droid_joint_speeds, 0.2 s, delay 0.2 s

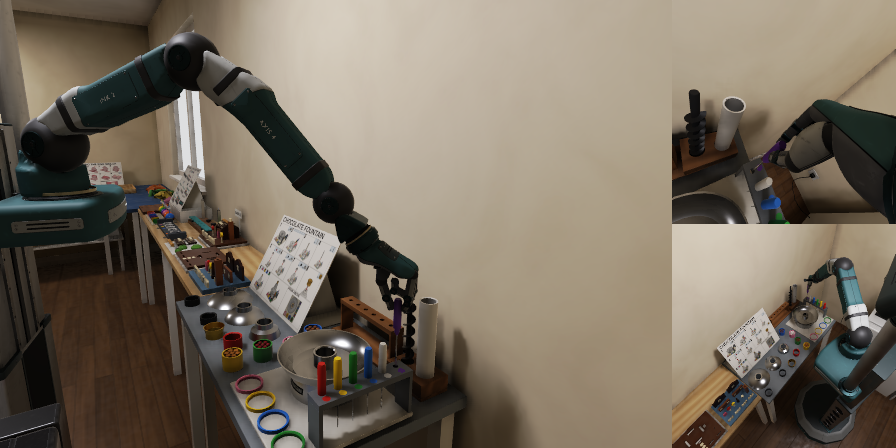R joints 29 59 81 2 16, 674 -312 241, 12 13 -98, 75 -67 0, 3, tips 16 33 125, 16 59 126, 7 45 62. Torso joints 842. Base. Camera 325 -962 564, 31 92 -22, 95 -32 0

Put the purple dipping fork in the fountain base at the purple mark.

[0.00, 0.03, -0.01, -0.02, 0.00, 1.00, 0.000, 0.000, 0.000, 0.000, 0.000, 0.000, 0.000, 0.000, 0.000, 0.000, 0.000, 0.000, 0.00]
